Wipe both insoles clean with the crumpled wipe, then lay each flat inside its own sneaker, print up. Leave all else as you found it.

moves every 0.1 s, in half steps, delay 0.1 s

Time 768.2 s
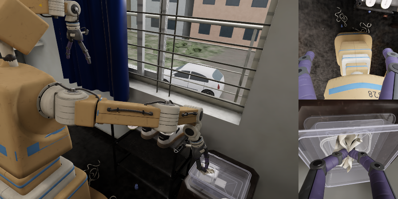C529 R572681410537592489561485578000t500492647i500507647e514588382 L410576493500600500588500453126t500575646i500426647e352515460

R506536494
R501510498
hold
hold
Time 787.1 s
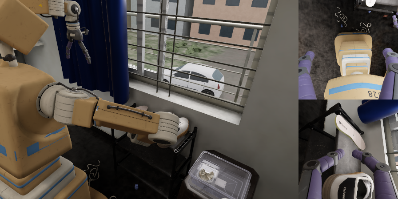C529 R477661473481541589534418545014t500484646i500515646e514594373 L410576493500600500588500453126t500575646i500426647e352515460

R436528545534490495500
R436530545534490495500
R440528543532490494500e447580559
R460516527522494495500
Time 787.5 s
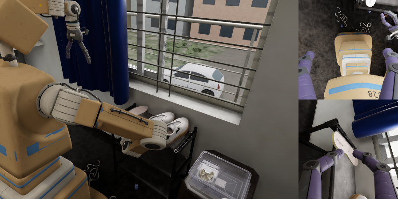C529 R464667482474520595528408527016t500484646i500516646e507611385 L410576493500600500588500453126t500575646i500426647e352515460

hold
hold
hold
R496518510511500490500
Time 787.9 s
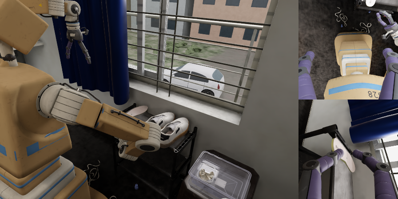C529 R461668485473514595526406522016t500484646i500516646e502617390 L410576493500600500588500453126t500575646i500426647e352515459

R494538517522500481500
R490546520527500477500
R492544521527500477500
R491538525528500478500
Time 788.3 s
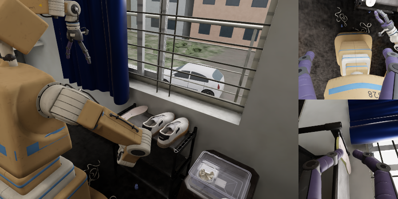C529 R460676488474504596514401507016t500484646i500516646e494626393 L410576493500600500588500453126t500575646i500426647e352515460

R487532528525502478500
R486522534516502486500
R486512541t500505500i500495500e424528530
R488502542e453508530
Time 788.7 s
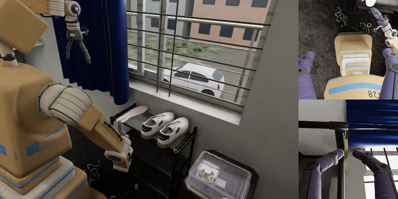C529 R458682495473492596501400492016t500484646i500516646e471640398 L410576493500600500588500453126t500575646i500426647e352515459

R487498539t500505500e462502530
R492496524t500505500i500495500e475498522
R496496510498502499500t500505500i500495500e489498510
R500496500t500505500i500495500
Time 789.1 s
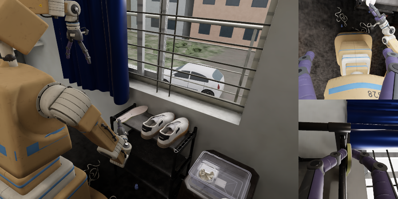C529 R456683501473492596502400493003t500490646i500510647e463642403 L410576493500600500588500453126t500575646i500426647e352515459

Rt500504498i500494497
Rt500512494i500481490
Rt500519488i500470481
Rt500522487i500468480
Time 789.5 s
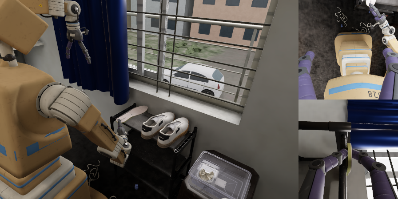C529 R457683501474493596501400493000t500493646i500508646e463641404 L410576493500600500588500453126t500575646i500426647e352515459

Ri500468480
hold
R498494499
hold
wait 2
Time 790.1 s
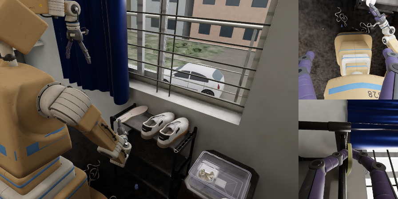C529 R457682502474493596501400493000t500493645i500508646e463641404 L410576493500600500588500453126t500575646i500426647e352515459

R494466499e563478494
R493440493e609458488
R492426483
R486404482499498502500
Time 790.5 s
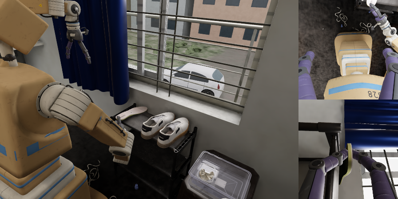C529 R456675501475493596501400493000t500494645i500508646e475637402 L410576493500600500588500453126t500575646i500426647e352515459

R482392479498498503500
R482386479498498503500
R482390479499498502500e561434489
R486388477499498502500e554434489
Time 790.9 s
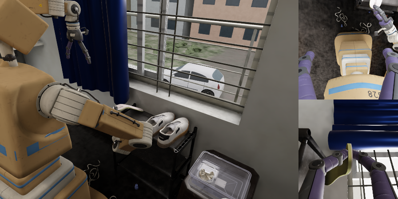C529 R453654497475495597503400496000t500494645i500508646e495623399 L410576493500600500588500453126t500575646i500426647e352515459

R494392468498498503500e551434475
R504396455495496504500e552430459
R516406444487494506500e555416438
R530416434476492508500e554398414
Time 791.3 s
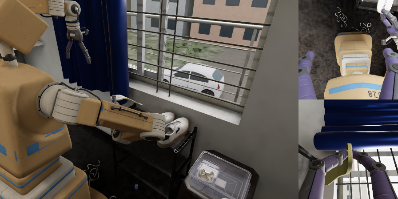C529 R453633489474499597506400501000t500494645i500508646e506608393 L410576493500600500588500453126t500575646i500426647e352515459

R540430426472492511500e543390390
R549440418470490510500
R550448416470490510500
R552454417470492510500
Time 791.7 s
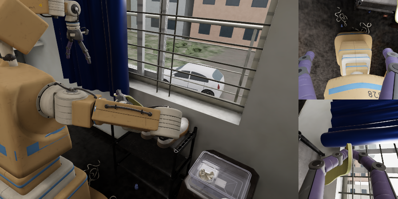C529 R462620473469517594512403521000t500494645i500508646e515587371 L410576493500600500588500453126t500575646i500426647e352515460

R552456417470492510500
R555456416468490510500
R558454416468490510500
R558456418468492510500
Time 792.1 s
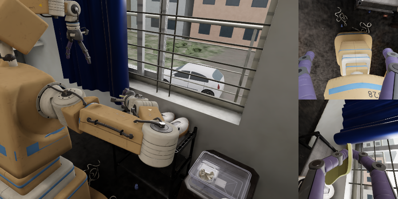C529 R473611455462533586517410541000t500494645i500508646e507580341 L410576493500600500588500453126t500575646i500426647e352515460

R544464438473496509500
R519480470
R504492493
hold
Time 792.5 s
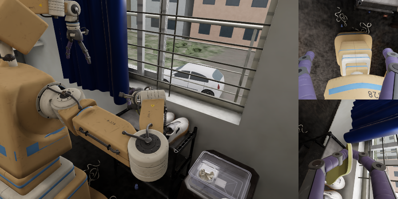C529 R480606444458542580520418554000t500494645i500508646e501581332 L410576493500600500588500453126t500575646i500426647e352515460

hold
hold
hold
hold
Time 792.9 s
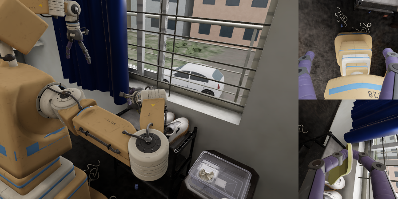C529 R480606444458543580520418554000t500494645i500508646e501581332 L410576493500600500588500453126t500575646i500426647e352515460

hold
R497520501490492494500
R497544501481484488500
R499556502480484490500
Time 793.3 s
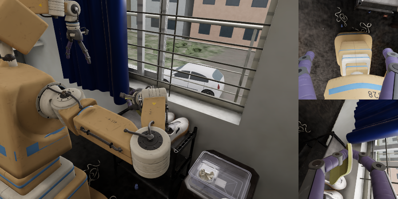C529 R480609445456547576515420558000t500494645i500508646e502580333 L410576493500600500588500453126t500575646i500426647e352515460

R503556502484490492500
R508552505489496495500
R512552510492500497500
R519546519496502500500
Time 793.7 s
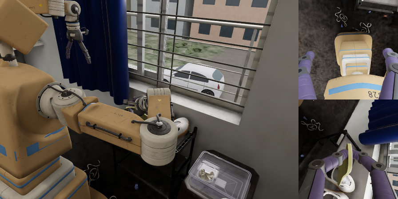C529 R481622445453557568508426567000t500494645i500508646e507578341 L410576493500600500588500453126t500575646i500426647e352515460

R525540528496504500500
R529538532
R529536532496504500500
R526536533
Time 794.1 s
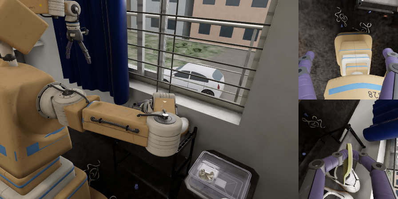C529 R487631451454559567509428569000t500494645i500508646e510578348 L410576493500600500588500453126t500575646i500426647e352515460

R524536534499504497500
R523538535499506494500
R523538535498508492500
R521536534500510493500e511502542
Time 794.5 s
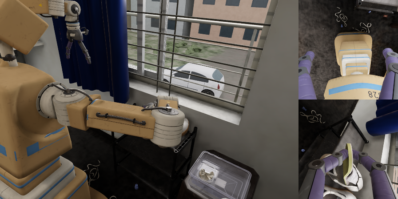C529 R493640459457561567510429570000t500494645i500508646e513579357 L410576493500600500588500453126t500575646i500426647e352515460

R523536535499510494500
R526534538497512498500
R525536535497514505500
R523528527502518515500
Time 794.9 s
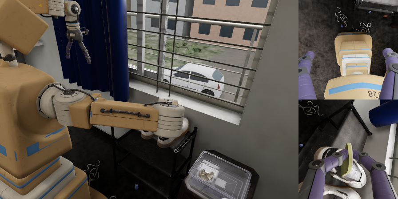C529 R498648467463563569514431571000t500494645i500508646e515580366 L410576493500600500588500453126t500575646i500426647e352515460

R522522521508522524500
R518516513512522529500
R514510509513520532500
R511506505513518532500
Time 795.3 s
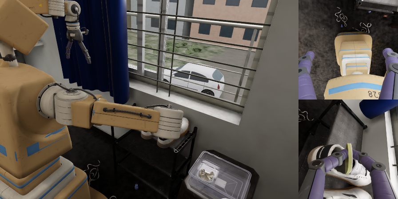C529 R503653471463552577536432564000t500494645i500508646e515585369 L410576493500600500588500453126t500575646i500426647e352515460

R510506506510516532500t500520489i500467479
R512510515496510528500
R517512522483504523500
R513506517486502515500
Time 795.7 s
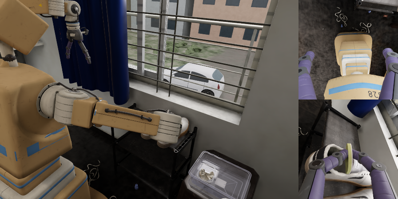C529 R506655474460543581556441559000t500494645i500508646e514590371 L410576493500600500588500453126t500575646i500426647e352515460

R503500507494500506500
R498496499
R498496499
hold
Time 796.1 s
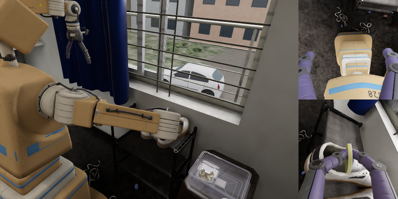C529 R507656475458545579559447561000t500493645i500508646e514591375 L410576493500600500588500453126t500575646i500426647e352515460

Rt500515492i500475486
R498494499t500505498i500491496
R498490499498500499500t500499500i500501500
R494484499489504495500t500497500i500503500
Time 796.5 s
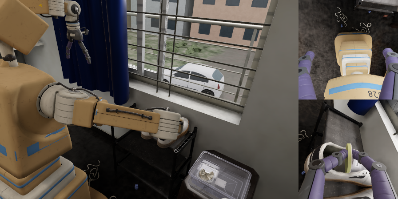C529 R507656475458545579559447561000t500492645i500509646e514591375 L410576493500600500588500453126t500575646i500426647e352515460

R489478498478508491500t500496500i500505500
R486476496471510486500t500482500i500517500
R487478494471508486500t500472500i500527500
R490480494472508487500t500470500i500529500
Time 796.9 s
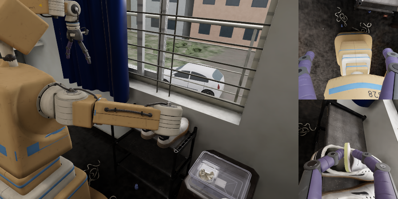C529 R506653474466560573559453566022t500480646i500519646e515585374 L410576493500600500588500453126t500575646i500426647e352515460

R490484496472508487500e501466524
R490488496472508487500i500511500
R490490496474508489500
R493494496476508490500
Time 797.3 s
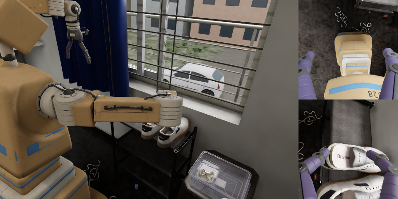C529 R505651473476575562559461571070t500456646i500543647e516578377 L410576493500600500588500453126t500575646i500426647e352515460

R493494496476508490500
R493496496476508490500
R492496497476508490500
R492496497474508489500
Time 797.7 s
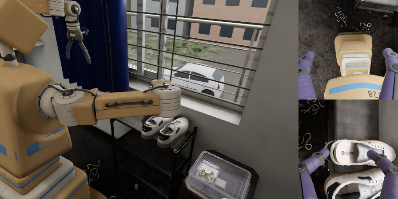C529 R504651472485586549561469573072t500456646i500544647e515574384 L410576493500600500588500453126t500575646i500426647e352515460

R492498497476506490500
R493502496485504493500
R493506493
R492510490498500499500
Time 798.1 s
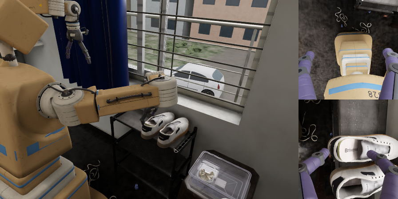C529 R503652471491592538562475574072t500456646i500544647e513571392 L410576493500600500588500453126t500575646i500426647e352515459

R494510491
R493512493
R493512493
R493512493
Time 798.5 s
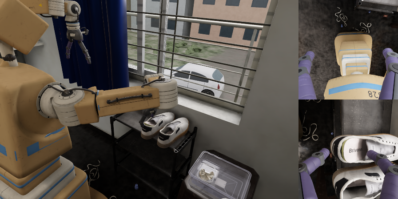C529 R502655470492592537562476574072t500456646i500544647e513572392 L410576493500600500588500453126t500575646i500426647e352515459

R493510493
hold
R497500498
hold
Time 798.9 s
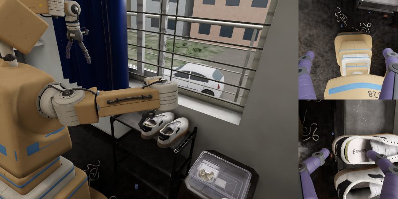C529 R501657469492592537562476574072t500456646i500544647e514573392 L410576493500600500588500453126t500575646i500426647e352515460

hold
R498514499
R497530498e498512511
R496538500e497512512
R497540501500502500500e497520512
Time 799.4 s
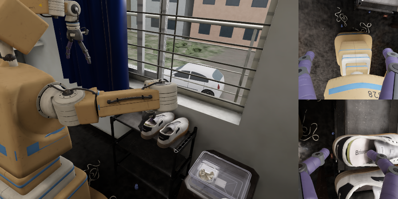C529 R501662469491592537562476574072t500456646i500544647e513575392 L410576493500600500588500453126t500575646i500426647e352515460

R498540499e497524512
R498538499
R498538499
R498538499502500501500
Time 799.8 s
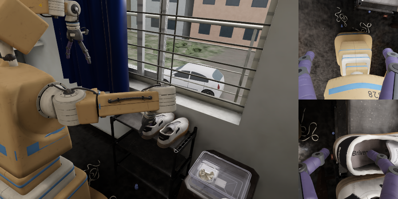C529 R501671469492593537563476574072t500456646i500544647e513579394 L410576493500600500588500453126t500575646i500426647e352515459

R499520497
hold
R498496499
hold
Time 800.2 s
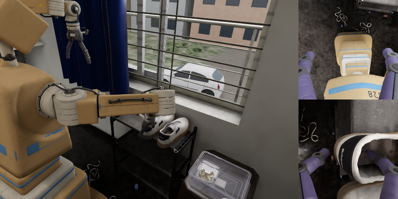C529 R501675469491592537563476574072t500456646i500544647e513582395 L410576493500600500588500453126t500575646i500426647e352515460

hold
hold
R497452501
R497406501
R496386495
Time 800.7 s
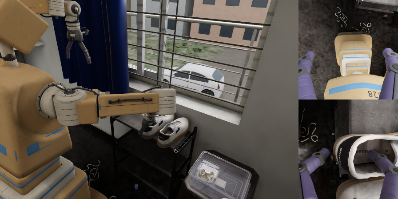C529 R501669469491592538563476574072t500456646i500544647e513581394 L410576493500600500588500453126t500575646i500426647e352515460

R494388487498498499500e503442481
R488400462
R483414437
R480426419
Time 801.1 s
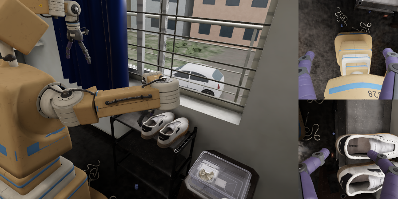C529 R500648464492592538562475574072t500456646i500544647e514570387 L410576493500600500588500453126t500575646i500426647e352515459

R478438418
R483460444
hold
hold
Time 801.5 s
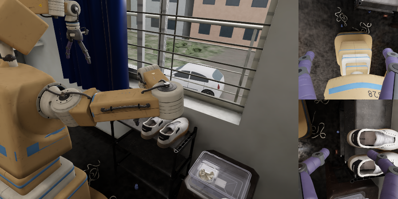C529 R496638450492592538562475574072t500456646i500544647e515567373 L410576492500600500588500453126t500575646i500426647e352515460

hold
hold
hold
hold
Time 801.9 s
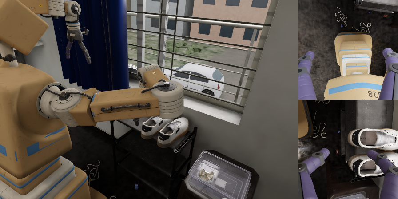C529 R496638450491592537562476574072t500456646i500544647e515567373 L410576493500600500588500453126t500575646i500426647e352515460

hold
hold
hold
hold
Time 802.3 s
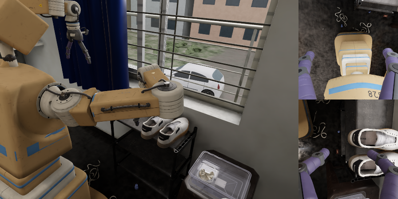C529 R496638451491592537562476574072t500456646i500544647e515567373 L410576493500600500588500453126t500575646i500426647e352515460

hold
hold
hold
hold
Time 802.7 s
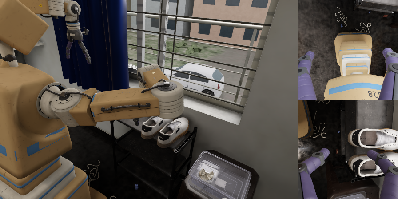C529 R496638451491592537562476574072t500456646i500544647e515567373 L410576493500600500588500453126t500575646i500426647e352515460

done
